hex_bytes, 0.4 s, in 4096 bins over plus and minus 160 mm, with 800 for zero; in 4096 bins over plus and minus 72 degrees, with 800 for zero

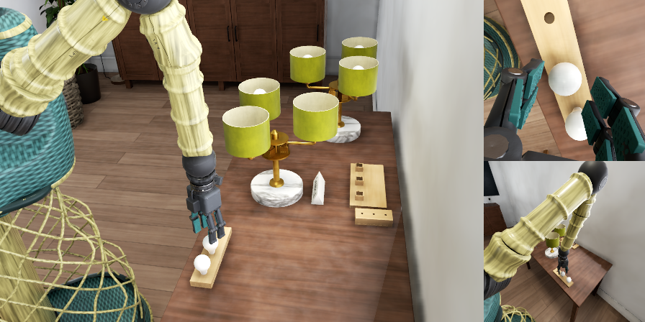R -155 831 963, -1 100 0, 69 1 -72, 56. Base. Camera 937, -4 53 84, 100 7 0

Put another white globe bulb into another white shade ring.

80480B9C7800800800804800800800
